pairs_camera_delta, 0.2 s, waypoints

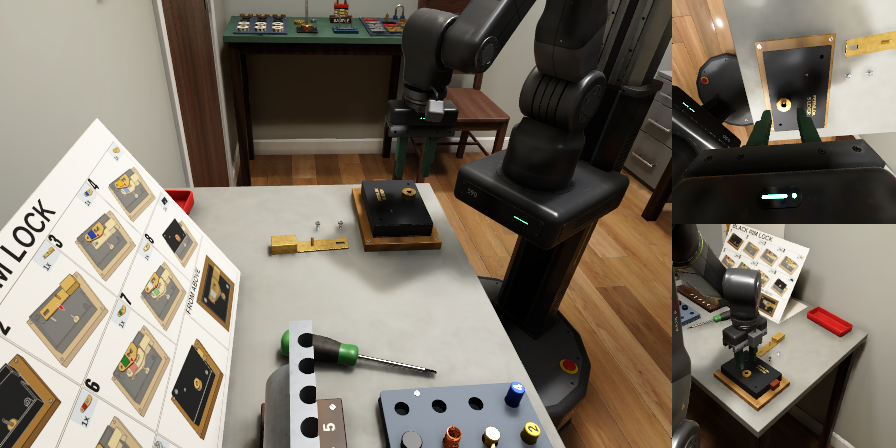R 138 -99 806, -4 81 59, -100 2 -10, 36. Base. Camera 489, 3 -81 -58

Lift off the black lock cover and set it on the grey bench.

position x=-1 y=+13 z=+9 rotation rx=-0.4 ry=+0.1 rz=-0.1 | base forward=+0 left=+0 turn_left=+0.0
